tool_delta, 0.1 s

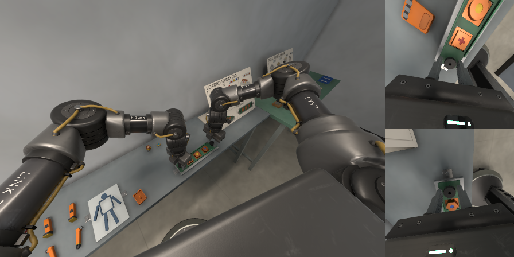R 110 595 428, 0 100 0, 68 -1 -73, 35. L -61 594 295, 0 100 0, 77 0 -64, 35. Base. Camera 634, 0 74 67, 100 0 0

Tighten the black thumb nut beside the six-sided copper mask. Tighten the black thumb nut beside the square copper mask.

R500500500501500443500 L500500500500500443500
